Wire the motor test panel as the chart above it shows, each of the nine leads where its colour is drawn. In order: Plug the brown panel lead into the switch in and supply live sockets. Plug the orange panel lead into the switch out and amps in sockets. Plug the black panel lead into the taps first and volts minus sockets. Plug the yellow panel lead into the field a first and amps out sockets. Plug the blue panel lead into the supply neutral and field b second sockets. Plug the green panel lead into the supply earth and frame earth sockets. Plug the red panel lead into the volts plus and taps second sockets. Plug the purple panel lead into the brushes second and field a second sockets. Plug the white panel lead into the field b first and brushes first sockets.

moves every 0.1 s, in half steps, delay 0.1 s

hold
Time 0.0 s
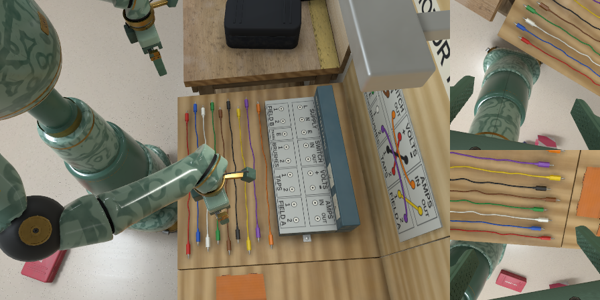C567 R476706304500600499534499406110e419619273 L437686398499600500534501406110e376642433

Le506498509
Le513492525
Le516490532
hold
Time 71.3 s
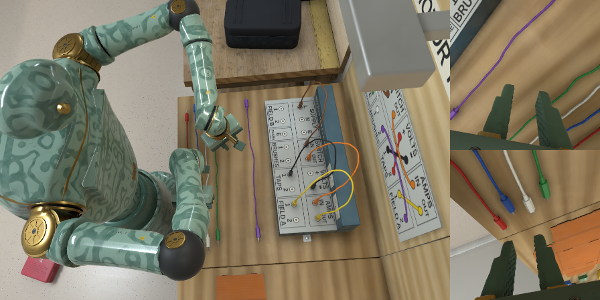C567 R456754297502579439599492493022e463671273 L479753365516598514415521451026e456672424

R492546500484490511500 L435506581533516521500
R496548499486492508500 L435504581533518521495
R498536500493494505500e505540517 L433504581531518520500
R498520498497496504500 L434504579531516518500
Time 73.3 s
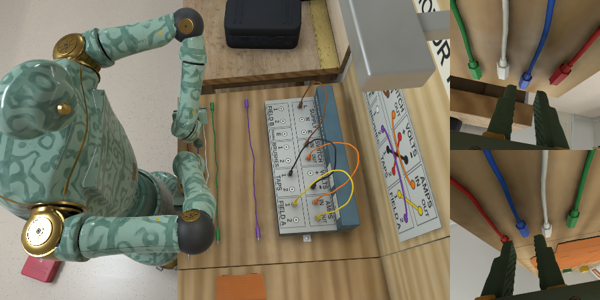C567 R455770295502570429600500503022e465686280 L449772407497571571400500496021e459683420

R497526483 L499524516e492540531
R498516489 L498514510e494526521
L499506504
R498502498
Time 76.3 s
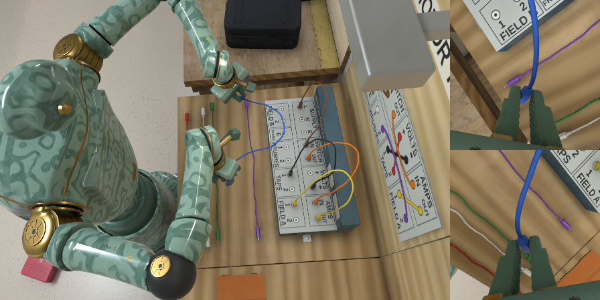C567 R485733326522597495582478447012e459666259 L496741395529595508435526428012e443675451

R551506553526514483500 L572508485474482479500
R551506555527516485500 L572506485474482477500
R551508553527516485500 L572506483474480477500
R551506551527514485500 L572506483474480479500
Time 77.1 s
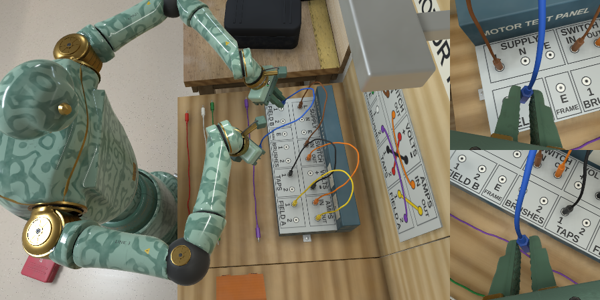C567 R508735349545586524563488423012e464680267 L528745390558581487465510407012e446689448

R541520539526516483500 L552534486484488487500
R534526527525516485500 L547536487484488487500
R527530519523514486500 L541534488486490487500
R518526514518510489500 L531526490490494490500
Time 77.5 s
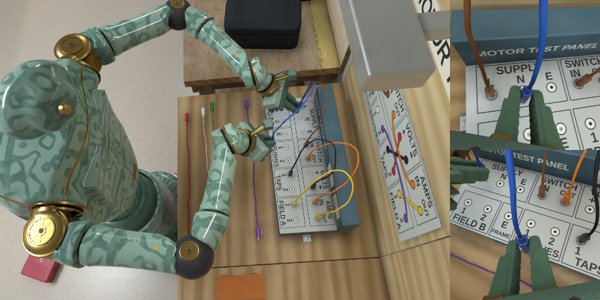C567 R516740355558575533552497415012e464690269 L539752387566573484474502403012e449698443

R510518510511506494500 L518518491493496495500
R504510503505502497500 L507510495
R498502500502500498500
R498500500
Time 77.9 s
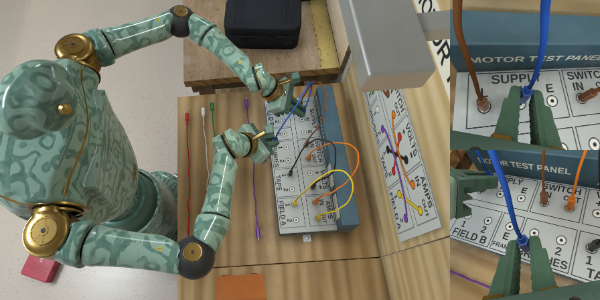C567 R518743356561571535550500413012e464693268 L542754386568571483476500403012e450700441

hold
hold
L498500500
L498504500
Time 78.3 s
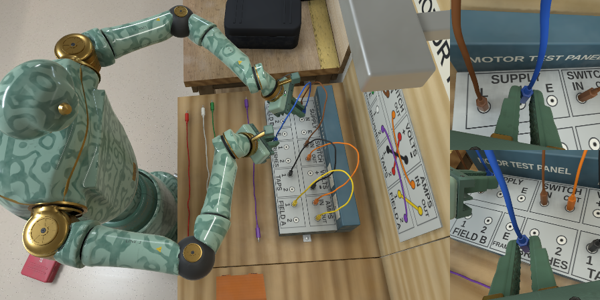C567 R518743357561571535550500413012e464694269 L542755386568571483476500403012e450700441

L500508500
L500510500
L498512500
L498514500
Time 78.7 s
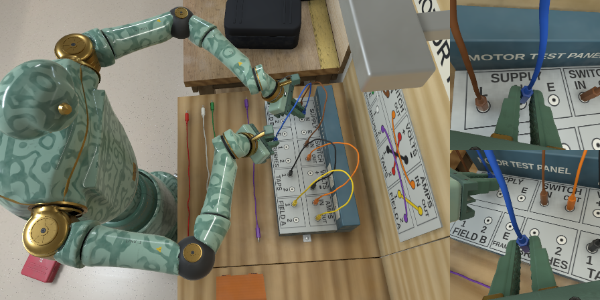C567 R518743357561571535550500413012e464694269 L542757386568571483476500403012e450702440

L498518500e501504494
L498520500
L498524500500500502500
L498532500
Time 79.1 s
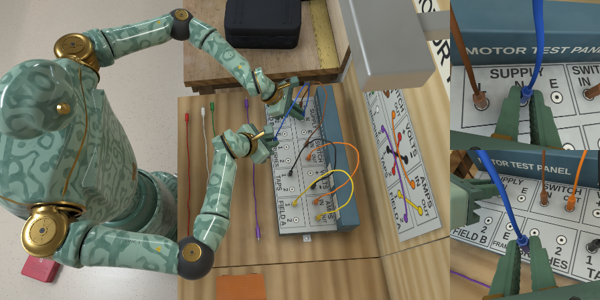C567 R518743356561571535550500413012e464693269 L542760386569571482476499403012e450703439

R500500500 L498530500
L498530500501500504500
hold
L498526500
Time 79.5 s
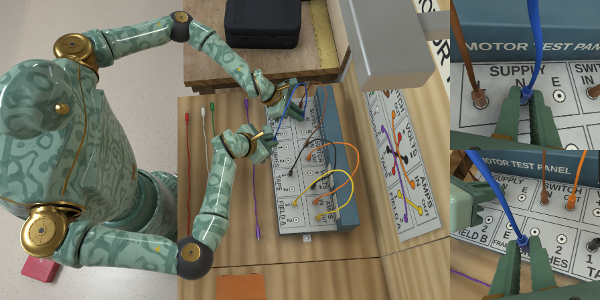C567 R517743356561571535550500413012e464693269 L542762386569570482476499403012e449704439

hold
hold
L498514500
L498504500
L498502500
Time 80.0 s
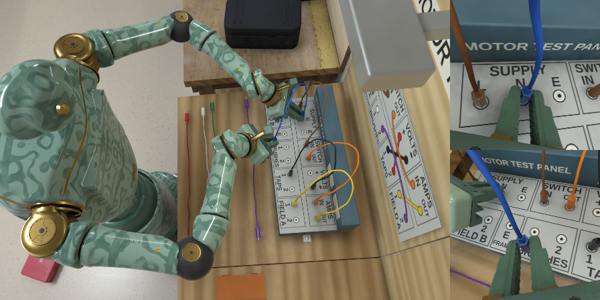C567 R518743356561571535550500413012e464694269 L542762386569571482476499403012e450704439

L498502500501500504514
hold
hold
hold
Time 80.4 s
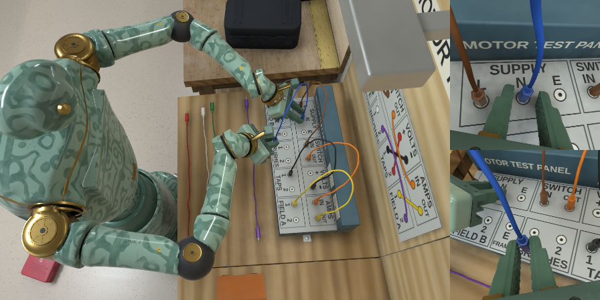C567 R518743356561571535550500413012e464693269 L542762386567572483476499403026e450703439

L498496500
L492488500
L481480504502502500500
L466466510506504503500
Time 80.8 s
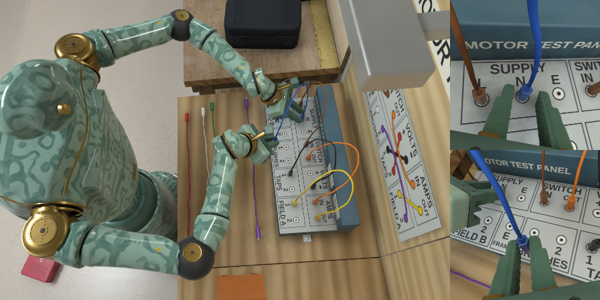C567 R518743356561571535550500413012e464693269 L540760387567572483475500403026e449702441

L451450513507504505500
R499498504 L438438515511508508500e479448543
R500500510 L429432519514512513500
R503502529500498500500 L420438523517514516500
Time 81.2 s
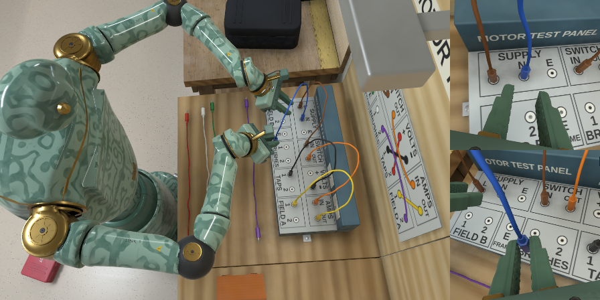C567 R518743358561571535550500413012e464693270 L527747390562577485470506405026e444692450

R505504550500496500500 L413450528519516516500
R507504571500494500500 L406472535523518519500
R511506582500492498500 L400492542524518521500
R516512574500492498500 L396502545526518521500
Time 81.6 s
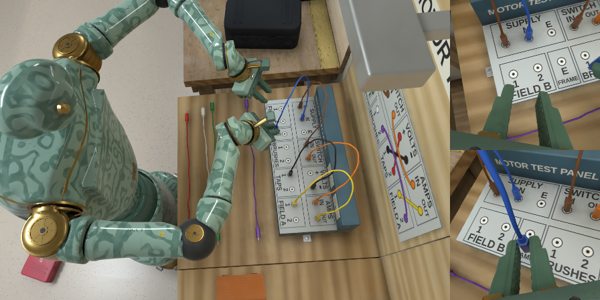C567 R520744372559571538554500416012e465695283 L507740397550586491457515411026e436684459

R521520561 L396506545524518521500
R524526543 L409506539521516518500
R527528530 L426506533517514516500
R523524517500498500500 L453504520512508511500
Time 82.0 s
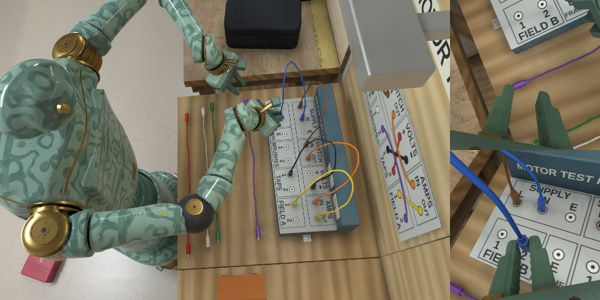C567 R525750382559571539555500417012e463699296 L488741406538593499444522420026e428682466

R515516507 L478502508507504505500
R507508503 L491500502
hold
hold
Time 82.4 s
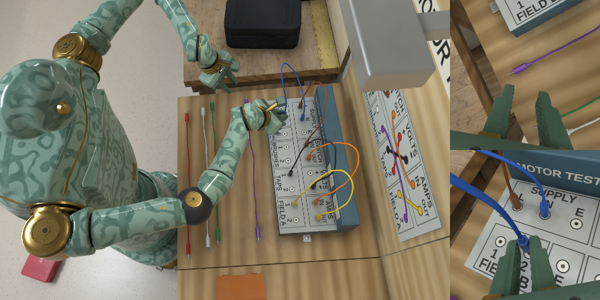C567 R528752383558571539556500417012e462701299 L485742407536593501442523422026e427681467

hold
hold
hold
hold
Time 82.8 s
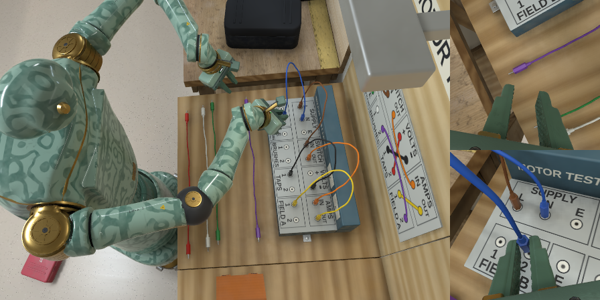C567 R528752383558571539556500417012e462701299 L485742407536593501442523422026e427681467

R500500498
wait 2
R498498500
hold
R498500500
R500504500
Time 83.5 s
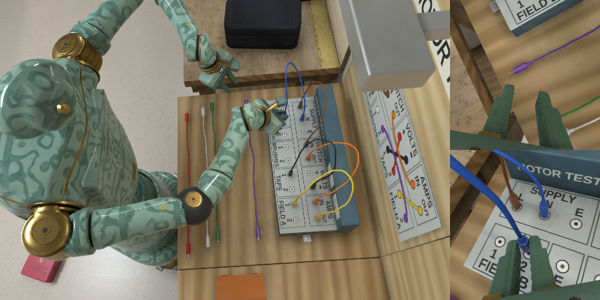C567 R528752383558571539556500417012e462701299 L485742407536593501442523422026e427681467

R500508500
R498510502
R498514502
R498516500
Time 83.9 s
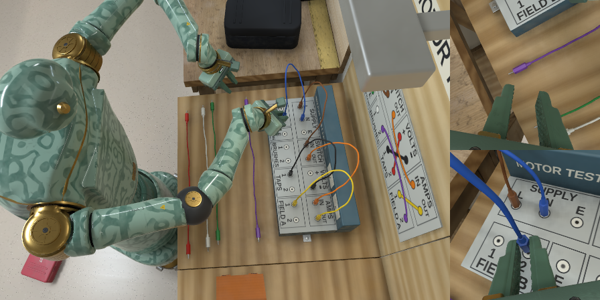C567 R528755383558571539556500417012e462703300 L485742407536593501442523422026e427681467

R498516500
R498518500
R498524500
R500528498498500502500
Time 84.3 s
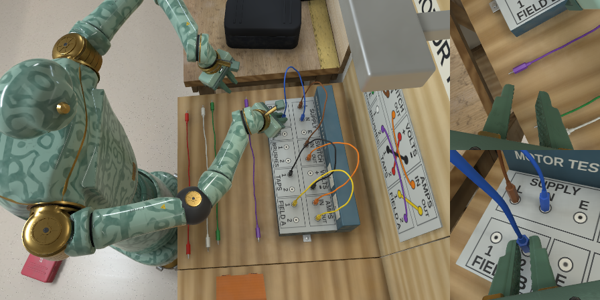C567 R528759384558571540556500417012e461705300 L485742407536593501442523422026e427681467

R500528498
R500528498
R501524496497502504500
hold
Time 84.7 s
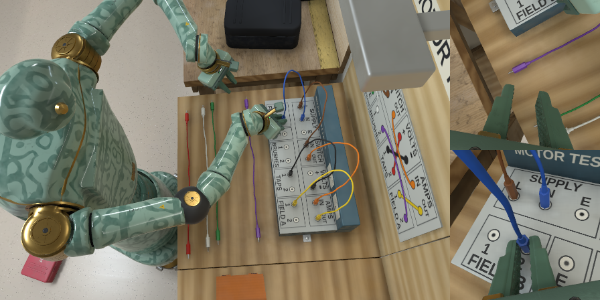C567 R528760384559570540556500417012e460706301 L484741407536593501442523422026e427681467

hold
hold
R500512498
R500502498e504488503
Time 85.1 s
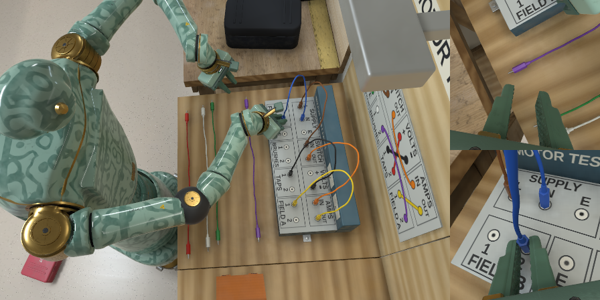C567 R528760384559570540556500417012e460706301 L485742407536593501442523422026e427681467

R500500498 Le500494500
R500500498498500502514
hold
R500500498500500502500
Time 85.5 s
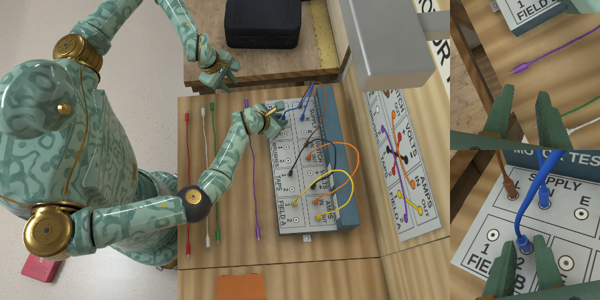C567 R528760383558572539556499417026e461705301 L485742407536593501442523422026e427680467

hold
R496496499
R491490494 L496502499504502503500
R484480489498498500500 L490506498509506508500
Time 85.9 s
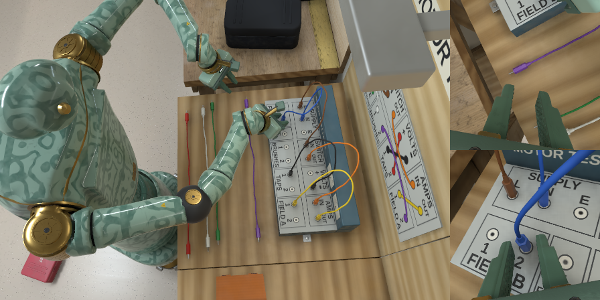C567 R527759383558572539556500417026e461704300 L485742407535594502441523423026e428680466

R473466481493496503500 L484510497516512513500
R461456472489494506500 L480514496521516516500
R452454464482490511500 L476516495523518519500
R450460456475486513500 L474516495525520519500
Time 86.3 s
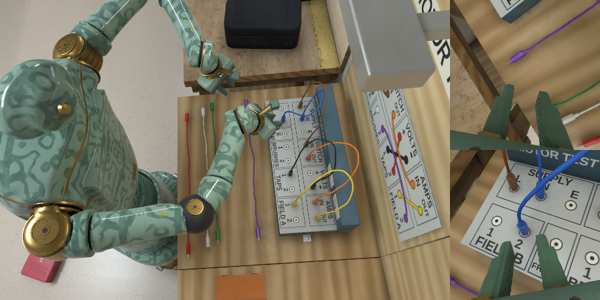C567 R519751377553577535560495420026e464697292 L481745406524596512430526434026e433678462

R449476445471484515500 L474514495527520519500
R451490436470484517500 L474514495526520521500
R454502430468482516500 L476514495526520521500
R455508426468482516500e502468470 L476514497527520519500
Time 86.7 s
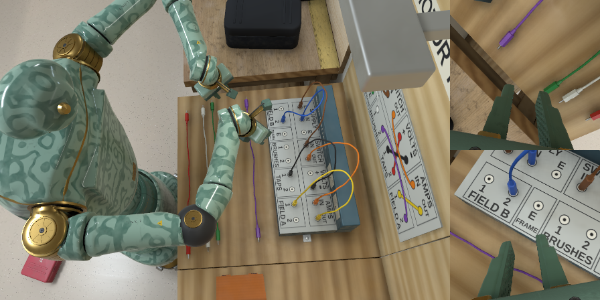C567 R509748364540589522570486430026e465690283 L475748405512595528417525451026e441676453

R455510426468482518500 L476514497525518519500
R454508424468482518500 L476514497524520521497
R454508424468482516500 L476514495524520521500
R456508424466484516500 L476512495527520519500
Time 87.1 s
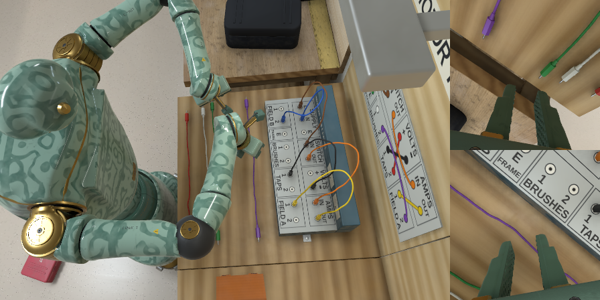C567 R499750348527596505581480444026e465684276 L470751405504589545407519469023e448674444

R456508424466484518500 L476512495527520519500
R456506424468482518500 L478514498524518521500
R456506424468482516500 L482522499523516519500
R458506425466484516500 L486532497519516516500
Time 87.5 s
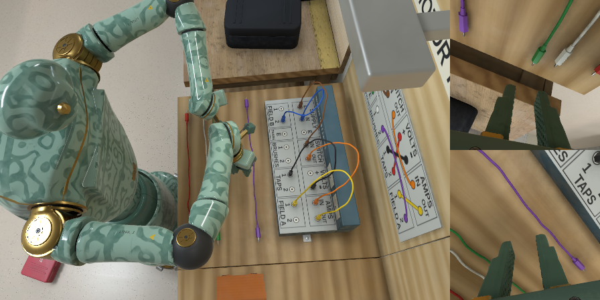C567 R490751331517597485589479460026e464679272 L466755404498579561401509486023e454675432

R458506425466484518500 L492544500516514513500
R458504425468482518497 L496552501514510511500
R456504424468482516500 L498544502511508508500
R458504425468484516500 L498532502507506505500
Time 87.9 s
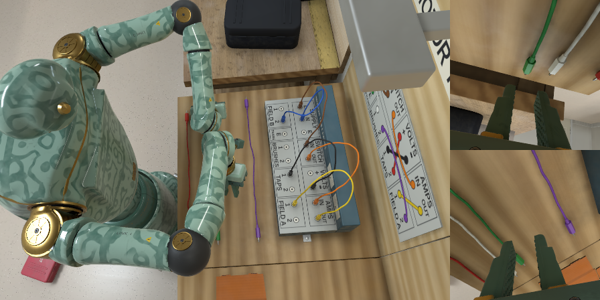C567 R481753315508593464596482477023e463675269 L465765404497572569400501495023e458682424

R458504425468484516500 L498518500504504503500
R461506429468484516500 L500506500
R468516443468484516500
R477530459471484515500
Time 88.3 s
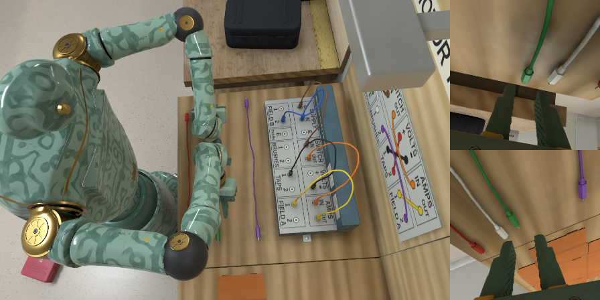C567 R473755300504583444599490492023e463674269 L465767404498571571400500497023e458685423

R487542475473486513500
R494548489477488512500
R499542496484490509500
R498530498489494506500
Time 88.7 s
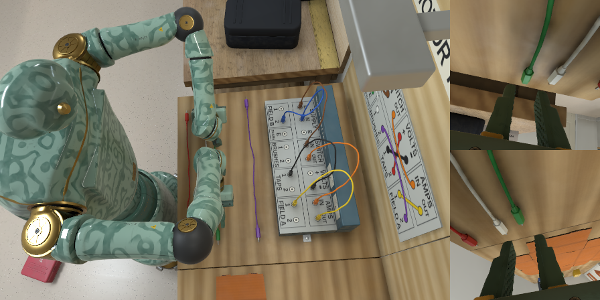C567 R471764297502573431600499502023e465681277 L465768405498571571400500497023e458685423

R498514500
R498504500498498500500
hold
hold
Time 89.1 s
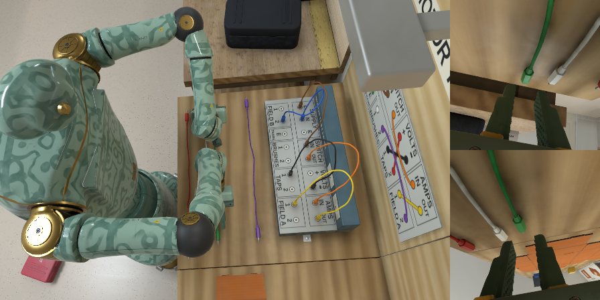C567 R471766297503571429600500504023e465683279 L465767405498571571400500497023e458685423

R499510496e500514492 L499510506
R496522491e500524488 L497522514
R495532485 L498530520
R495534483 L498532522500498500500
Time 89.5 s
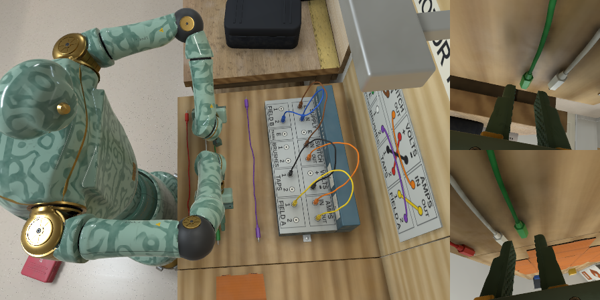C567 R471771295503571429600500504023e465687277 L465772407497571571400500496023e457688425

R497526485 L499526516
R500514490 L498516510
R499506496
hold
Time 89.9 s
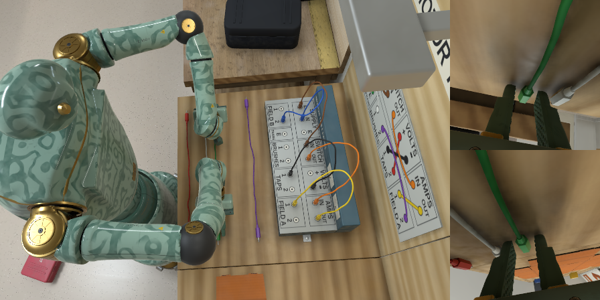C567 R471775292503571429600500504023e465690276 L465776410497571571400500496023e457691426

hold
R498500500500500500477 L500500500500500500477
hold
hold
R500500500
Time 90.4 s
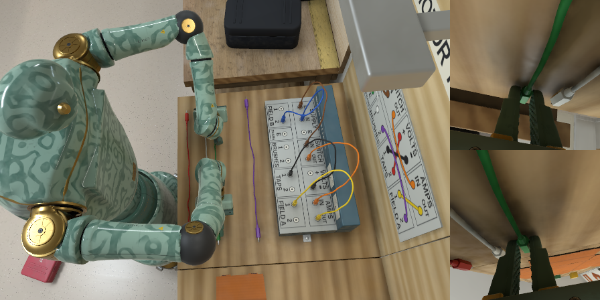C567 R471775292503570429600500504012e465690276 L465776410497571571400500496012e457691426

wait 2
R499490504504502499500 L499488496496498497500
R500478508509506496500 L500474492491494492500
R500460512514510492500 L501454486486490489500e491466527
R499446516518512489500 L501440482482486486500
